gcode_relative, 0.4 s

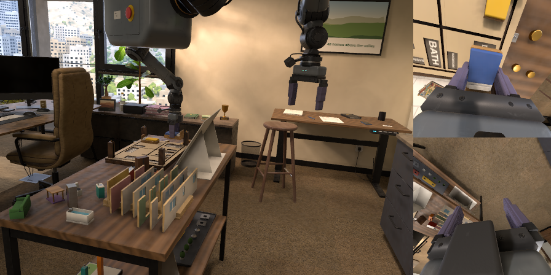R 367 -389 402, 0 0 -100, 0 -100 0, 94. L 439 485 92, 0 0 -100, 80 59 0, 57. Base. Camera -552 -998 544, 62 74 -25, 78 -63 5

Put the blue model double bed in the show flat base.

T2 G91 G1 X-0.8 Y0.4 Z-30.2 A0.0 B0.0 C0.0 S47.6
